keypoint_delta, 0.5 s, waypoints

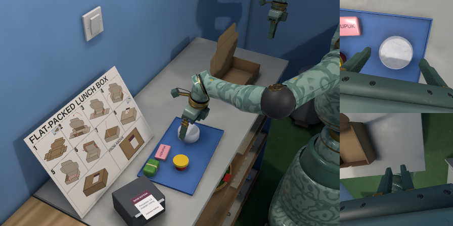R 463 830 1542, -12 97 -21, 50 24 83, 19. L 74 915 1015, -16 98 10, 53 0 85, 109. Base. Camera 971, 0 64 77, 100 0 0

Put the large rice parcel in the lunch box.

R500500500 L495525503500501499500500499 B500500500
